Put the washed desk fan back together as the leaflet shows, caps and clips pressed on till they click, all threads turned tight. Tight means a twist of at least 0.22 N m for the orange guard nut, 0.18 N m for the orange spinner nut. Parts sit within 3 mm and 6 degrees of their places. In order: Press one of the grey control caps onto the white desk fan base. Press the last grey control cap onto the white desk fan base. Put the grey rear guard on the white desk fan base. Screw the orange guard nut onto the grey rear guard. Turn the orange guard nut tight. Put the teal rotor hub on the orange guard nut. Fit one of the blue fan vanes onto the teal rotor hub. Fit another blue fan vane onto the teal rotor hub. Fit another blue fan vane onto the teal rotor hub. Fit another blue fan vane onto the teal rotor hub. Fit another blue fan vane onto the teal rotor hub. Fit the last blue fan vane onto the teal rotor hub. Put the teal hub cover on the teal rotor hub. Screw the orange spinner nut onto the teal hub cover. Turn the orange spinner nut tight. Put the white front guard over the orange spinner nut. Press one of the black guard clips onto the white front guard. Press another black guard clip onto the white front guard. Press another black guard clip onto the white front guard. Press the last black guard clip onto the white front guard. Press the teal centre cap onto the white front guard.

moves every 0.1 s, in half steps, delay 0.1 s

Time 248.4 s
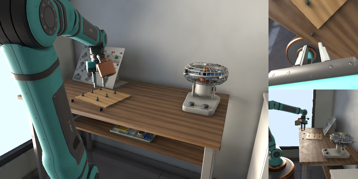C519 R460583493500600500593500537032

R499586496
R501548496
hold
hold
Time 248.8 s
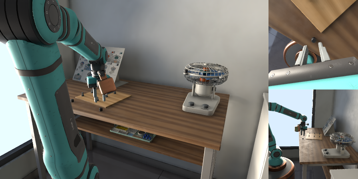C519 R460597492500600500593500537032

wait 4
R500498500
R502498500
hold
hold
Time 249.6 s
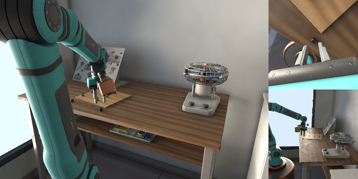C519 R460597493500600500593500537032

hold
R500522500
R502544500
R502560500
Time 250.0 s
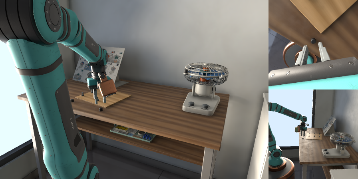C519 R460600493500600500593500537032

R502558498
R501540496
R500522498
hold
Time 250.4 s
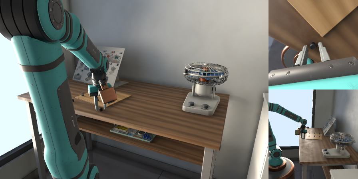C519 R460608493500600500593500537032

hold
hold
hold
R500498498500500500468
hold
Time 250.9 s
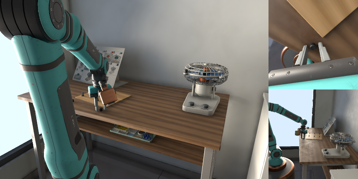C519 R460608493500600500593500537028

hold
hold
R500484498
R500462498
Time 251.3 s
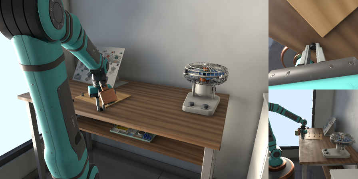C519 R460608493500600500593500537017

R500426500
R498386500
R498354500
R500334498500502500500
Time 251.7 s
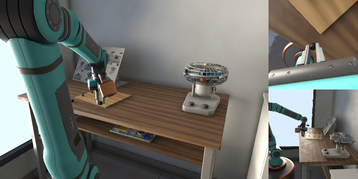C519 R460593493500600500593500537017

R506328499
R518326498
R542334499
R573348497500502500500
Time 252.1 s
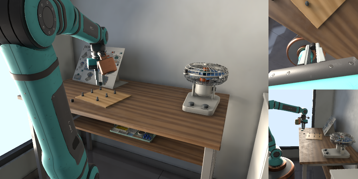C519 R463567493500600500593500536017

R607374498
R637408498
R660440499500502498500
R671466500
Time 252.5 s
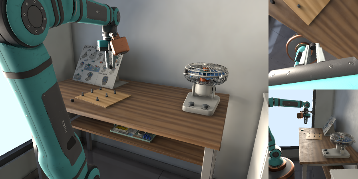C519 R481550493499600500593501536017

R678482499
R680490497498502498500
R680492497
R680492497
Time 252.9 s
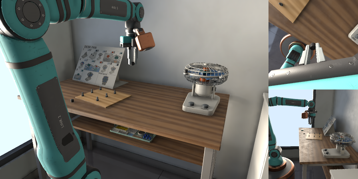C519 R509547493499600500594501535017

R680494497500502498500
R680492497
R682494498500502498500
R682494498
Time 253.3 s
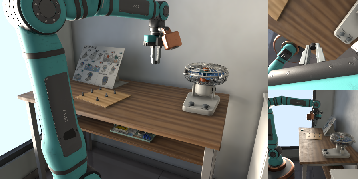C519 R536546493499600500594501534017

R682494500498502498500
R680494499
R680492499
R678494497500502498500
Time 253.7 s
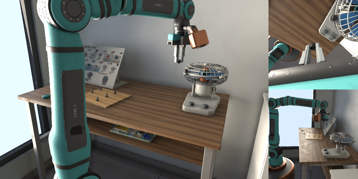C519 R564545494499600499594501534017

R678494497
R678494499500502498500
R678498499500502498500
R676504499
